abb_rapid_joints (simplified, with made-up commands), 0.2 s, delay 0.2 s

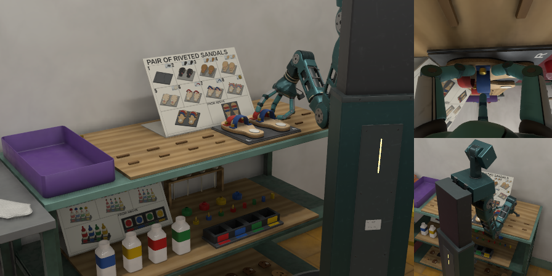R joints -12 14 118 14 -100 -148, 423 177 49, -22 46 -86, -97 1 25, 67, tips 0 -25 140, 23 13 140, -65 37 153. Torso joints 585. Base. Camera -1528 593 636, 94 -8 -32, -9 -100 -1
MoveAbsJ [-12.2,13.8,118.2,14.4,-99.6,-147.8], v10, fine, tool0;
g_MoveTo 67.1;
Set_thumb [0.0,-24.9,140.0];
Set_index [22.5,13.0,139.8];
Set_middle [-64.6,37.3,152.7];
Set_torso [584.8];
Set_base [0.0,0.0,0.0];

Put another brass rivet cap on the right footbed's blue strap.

MoveAbsJ [-12.2,17.6,121.6,14.9,-106.6,-145.8], v150, fine, tool0;
g_MoveTo 112.9;
Set_thumb [0.0,-61.8,142.9];
Set_index [48.6,27.8,145.9];
Set_middle [-69.6,40.3,152.7];
